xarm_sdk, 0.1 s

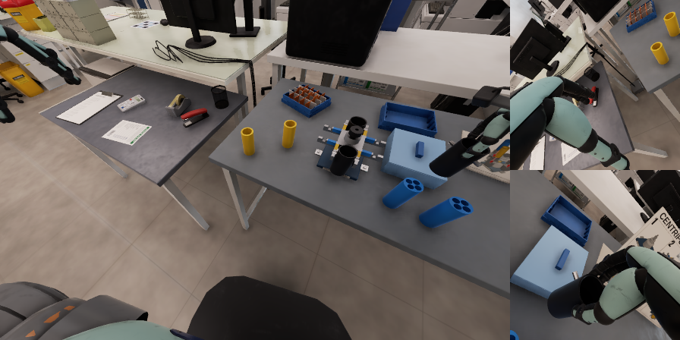R 516 -317 172, 0 0 -100, 86 -51 0, 38, tips 13 13 104, 18 63 105, 3 64 105. L 320 388 324, 0 0 -100, -100 0 0, 81, tips 13 10 103, 18 -89 104, 3 -90 105. Base. Camera 177 23 439, 56 20 -80, 26 -96 -5
right.set_servo_cartesian([516.1, -316.7, 172.2, -179.8, 0.0, 59.6])
right.set_gripper_position(403)
right.move_thumb(12.9, 12.6, 104.4)
right.move_index(18.4, 63.2, 105.4)
right.move_middle(2.9, 63.6, 105.5)
left.set_servo_cartesian([319.8, 387.8, 323.8, 179.9, 0.0, -90.0])
left.set_gripper_position(850)
left.move_thumb(12.7, 10.3, 103.3)
left.move_index(17.8, -89.0, 104.3)
left.move_middle(3.4, -89.5, 105.2)
base.move(0.0, 0.0, 0.0)

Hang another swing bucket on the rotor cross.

right.set_servo_cartesian([531.4, -279.5, 182.6, -180.0, 0.3, 48.0])
right.set_gripper_position(245)
right.move_thumb(14.9, 42.6, 95.9)
right.move_index(17.0, 44.4, 100.4)
right.move_middle(4.0, 51.7, 101.5)
left.set_servo_cartesian([319.7, 388.3, 323.6, 179.9, -0.1, -90.0])
base.move(-0.1, 0.2, 0.0)
